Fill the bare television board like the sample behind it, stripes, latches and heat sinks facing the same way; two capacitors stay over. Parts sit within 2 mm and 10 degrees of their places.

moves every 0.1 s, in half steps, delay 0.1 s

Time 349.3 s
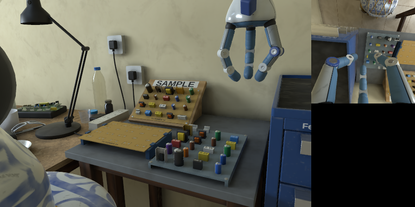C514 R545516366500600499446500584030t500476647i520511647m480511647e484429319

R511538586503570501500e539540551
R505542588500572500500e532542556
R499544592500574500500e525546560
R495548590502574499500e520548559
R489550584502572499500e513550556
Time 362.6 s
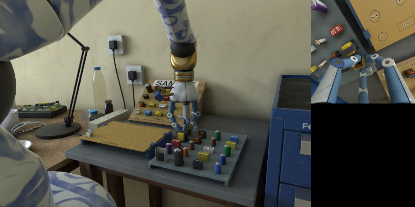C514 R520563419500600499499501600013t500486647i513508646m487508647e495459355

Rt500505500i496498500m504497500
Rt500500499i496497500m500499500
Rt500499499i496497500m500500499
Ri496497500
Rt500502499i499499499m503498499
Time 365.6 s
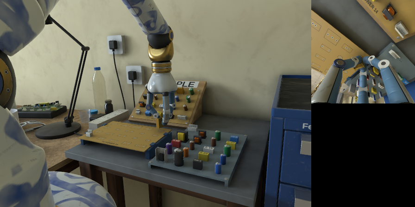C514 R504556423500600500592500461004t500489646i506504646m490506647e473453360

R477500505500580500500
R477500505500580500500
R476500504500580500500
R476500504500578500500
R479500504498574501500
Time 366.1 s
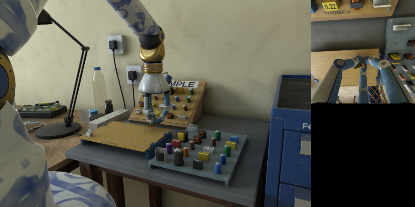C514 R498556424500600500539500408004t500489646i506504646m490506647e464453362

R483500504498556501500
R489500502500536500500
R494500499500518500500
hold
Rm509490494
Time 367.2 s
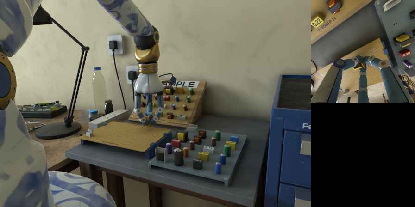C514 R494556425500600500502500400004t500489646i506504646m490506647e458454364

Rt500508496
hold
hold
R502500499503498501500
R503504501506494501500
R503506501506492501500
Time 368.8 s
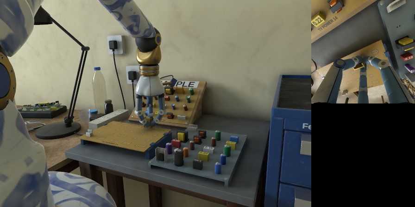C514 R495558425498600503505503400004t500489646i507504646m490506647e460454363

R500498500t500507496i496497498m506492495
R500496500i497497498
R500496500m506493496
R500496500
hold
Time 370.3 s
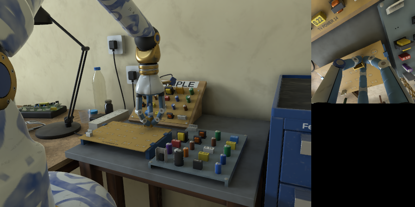C514 R495557425501600500508500400004t500489646i507504646m490506647e459454364

R500504500
R500504500
R500506500
R500500500t500508496m507492495
Ri495496497m508491495
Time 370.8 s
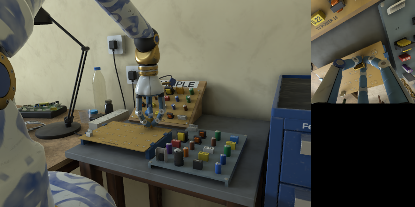C514 R495558425501600500508500400004t500489646i507504646m490506646e459455364

hold
hold
hold
hold
R500498500
R500494500
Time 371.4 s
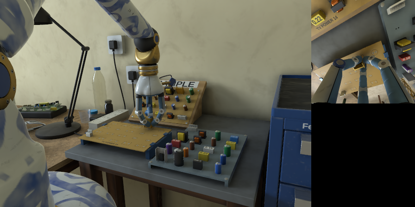C514 R495558425501600500508500400004t500489646i507504646m490506647e459455364

hold
R500496500
hold
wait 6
R499500498
R498500497500498500500
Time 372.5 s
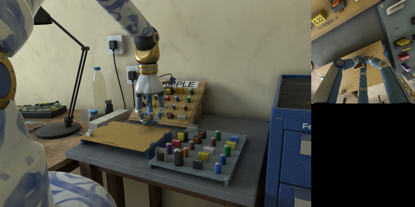C514 R495557425501600500508500400004t500489646i507504646m490506647e459455364

R498502497
R499504498
R500506500
R500506500
R500504500
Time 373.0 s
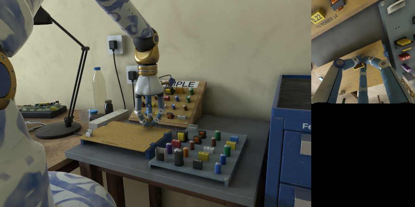C514 R495558424501600500509500400004t500489646i507504646m490506647e459455364

R500504500
R500504500i496496497
hold
hold
Rt500506497i497497498m506493496
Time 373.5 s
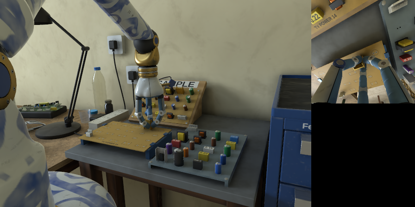C514 R495559425501600500509500400004t500489646i507503646m490506647e459455364

Rt500502499i499499500m502498499
Rt500499500i501500500m499500500
Rt500499500i501501500m499501500
Rt500498500i502501500m498501500
Rt500498500i502501500m498501500
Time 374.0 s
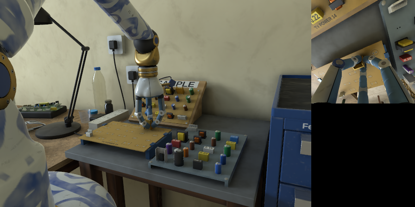C514 R495559425501600500509500400007t500487647i508504646m489507647e459455364

Rt500494500i506504500m495502500
Rt500489500i511507500m491505500
Rt500490500i512508501m491505500
Rt500493500m493504500
Ri505503500
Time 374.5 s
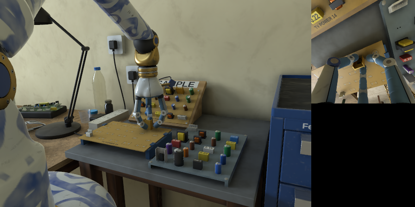C514 R495559425501600500509500400027t500477647i517510646m481511647e459455364

hold
hold
R500494500i501500500
R502486499
R505474497502496499500
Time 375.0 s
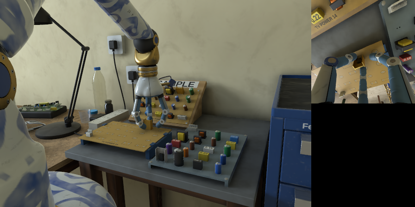C514 R495558425501600500509500400036t500474647i522513646m477513647e459455364

R511464495499490498500
R530466487499470498500
R553474479500448500500
R574486470499430503500
R584496468498420501500
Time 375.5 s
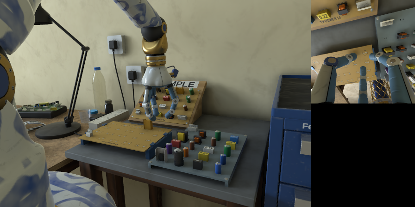C514 R503550421501600500538499408036t500474647i522513646m477513647e463451361

R588500466500416500500
R587500464500414500500
R587500464500414500500
R587500464501414502500
R587500464501414502500
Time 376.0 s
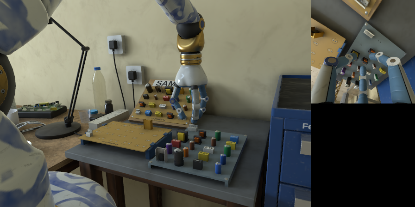C514 R527551411501600500593499464036t500474647i523513646m477513647e480450355

R587502464502414499500
R585508465502416499500
R580516469500422500500
R561530476500442500500
R538538485502462499500
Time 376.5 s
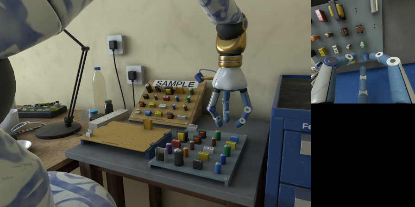C514 R550554402500600500592500540036t500474647i523513646m477513647e498455349

R517530493502480499500
R505518497
R500508500
hold
hold
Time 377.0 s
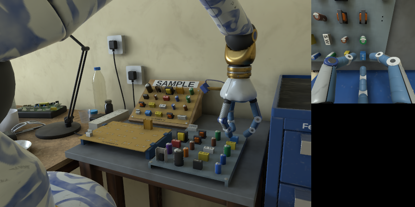C514 R553560400500600501586500551036t500474647i523513646m477513647e503459349

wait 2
R500512500t500505500i496498500m505497500
R499522498
R500520500t500505500m505497500
R500512500499500498500t500505500i496498500m505497499
R500506500t500505500i496498500m505497499
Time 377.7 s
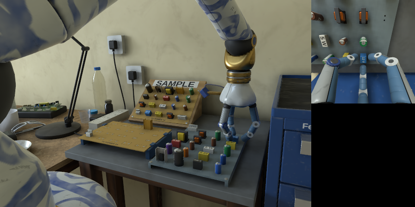C514 R553563400500600500586500551027t500479647i519511646m482510647e504461349

Rt500505500i496498500m505497500
Rt500505500i496498500m504498500
Rt500501500i496498500m504498500
Rt500499500i501500500m505497500
Rt500504498i496497498m504498498
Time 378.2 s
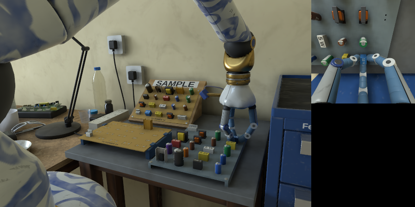C514 R553564400501600500586500551016t500484647i515509647m487507647e504461350

Rt500508497i492495496m507496496
Rt500510496i490494495m507496495
Rt500507497i492495496m505497497
Rm505497497
Ri492494496
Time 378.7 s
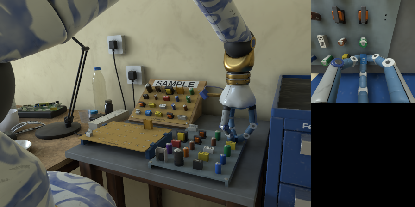C514 R553564400501600500586500551013t500485646i514509647m490506646e504461350

hold
hold
Rt500507497i492493495m506496496
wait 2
R500494500
R500486500t500508496i491493495
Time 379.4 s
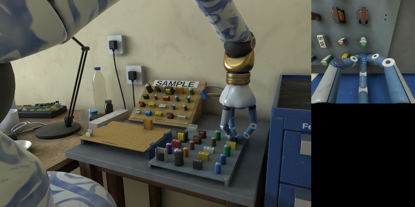C514 R553564400501600500586500551012t500485646i514509646m490506645e504461350

R500470500
R496456501i491492495m507496497
R475452502
R450458504m507496496
R422474509i491491494
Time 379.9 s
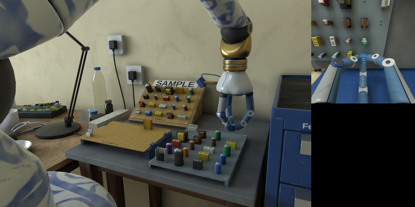C514 R550554401501600500586499551012t500485646i514509646m490506646e501456348

R401488510t500509496i490491494m507495496
R392496511
R391498512
R391500512
R390500511
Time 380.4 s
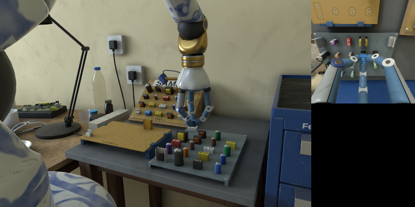C514 R522552404501600500586499551012t500485646i514508646m490506646e486445347

R391498510
R392498511
R391500512
R390500511
R391500510
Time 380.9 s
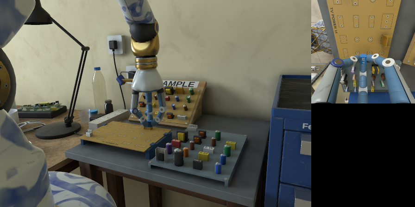C514 R491552407501600500586499551012t500485646i514508646m490506646e471439347

R392500511
R395502512
R401506510i490491494m506496497
R425514506
R452522503
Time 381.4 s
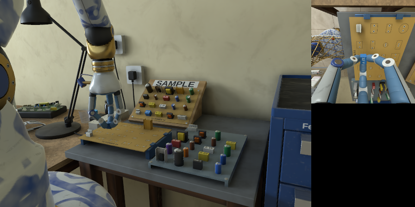C514 R463553410501600500586499551012t500485646i514508646m490506646e459438348

R478522503
R491514501501500502500
R500506500
R502502499
hold
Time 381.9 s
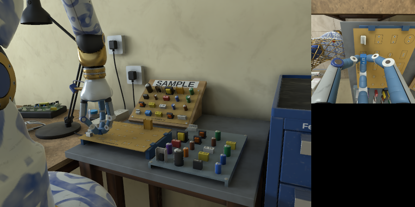C514 R459557411500600501586499551012t500485646i514508646m490506646e456440350

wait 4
R500502500
R499506498501502502500i490490493m505496497
R501508497
R502508499
R500506500
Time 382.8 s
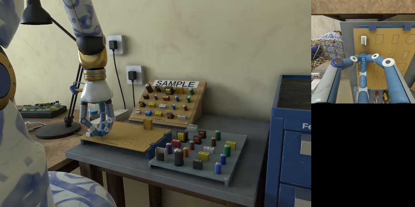C514 R459558410500600501587500550012t500485646i514508646m490506646e456440350

R498506501
R500506500
R500506500
R500504500
hold
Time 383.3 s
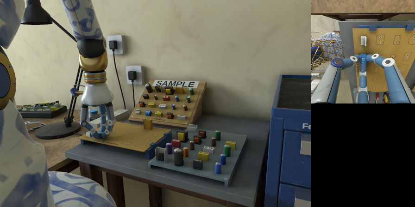C514 R459560410500600501587500550012t500485646i514508646m490505646e456441351

hold
Rt501507497i493493496m503498499
Rt500502499i498498499m501499500
Rt500499500i501500500m499500500
Rt500499500i501500500m499500500
Rt500498500i501500500m498501500
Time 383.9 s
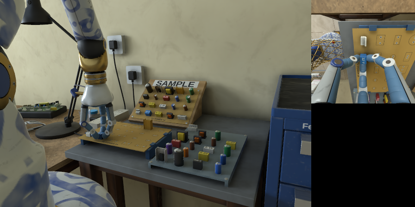C514 R459560410500600501587500550014t500484647i515509646m489506646e456441351

Rt500498500i502501500m498501500
Rt500494500i505503500m494504500
Rt500494500i506503500m493505500
Ri504502500
Ri501500500
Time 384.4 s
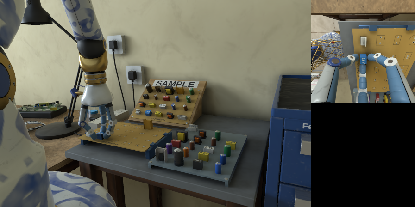C514 R458560410500600501587500550026t500478647i519511646m484509646e456441352

Rm498501500
R500494500
R502488499
R511478495
R525470491
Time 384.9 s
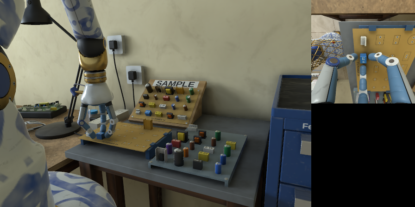C514 R459559410500600501587500550030t500476647i521512646m480511646e456440351

R551474483
R577484475
R594494469
R601498467
R601500464
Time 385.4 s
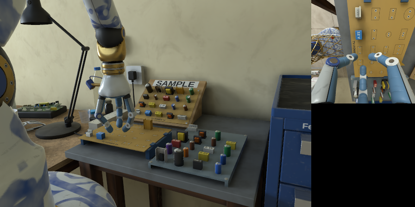C514 R475554405499600501587500550030t500476647i520512646m480511646e464436345

R601500464
R602500466499500498500
R601500467
R602500466
R602500466499498498500
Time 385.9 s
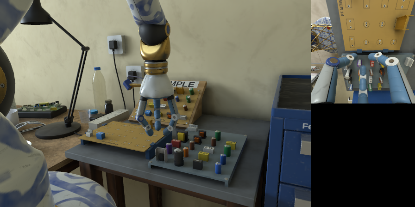C514 R503554395499600501587500550030t500476647i520512646m480511646e476436341

R601500464
R599500465499500498500
R598500467
R593502470
R571510477
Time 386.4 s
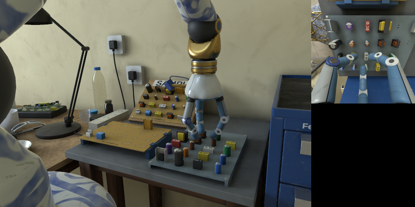C514 R531554385500600500586500551030t500476647i520512646m480511646e489440339

R543516486
R520514494
R505510497
R500506500
hold
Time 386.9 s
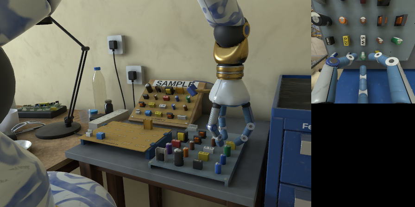C514 R542557382500600500586500551030t500476647i520512646m480511646e495444339

hold
hold
hold
R500508500t500506499i496498500m504498500
R500518500t500506499
R500520500t500505500i496498500
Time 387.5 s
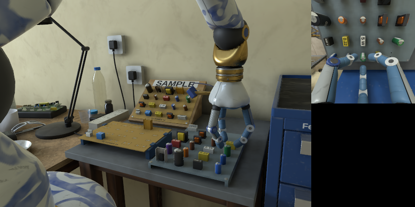C514 R542559382500600500586500551026t500479646i519511646m481511646e495444339

R499514498502500499500t500504500i496498500m504498500
R499506498t500504500i496498500m504498500
Rt500504500i496498500m504498500
Rt500504500i496498500m504498500
Rt500504500i496497500m504498500
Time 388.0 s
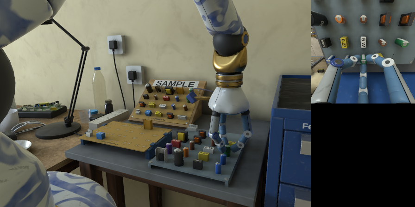C514 R542561381501600501586499551014t500486646i514508647m487508647e496445340

Rt500501499i497498498m502498498
Rt500504498i493496496m506496496
Rt500508495i489494493m510494493
hold
Rm510495495
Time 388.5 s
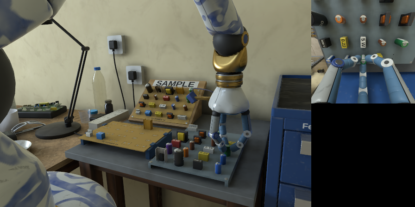C514 R542561382501600501586499551011t500487646i512507646m488507646e496445340

hold
R500494500t500507497
R500486500
R500470500
R496456505
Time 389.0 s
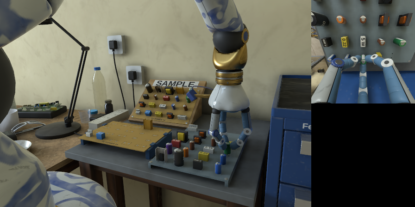C514 R542559382501600501586499551011t500487646i512507646m488507646e496444339

R482452517
R468460531
R449474550
R434490563
R427498570
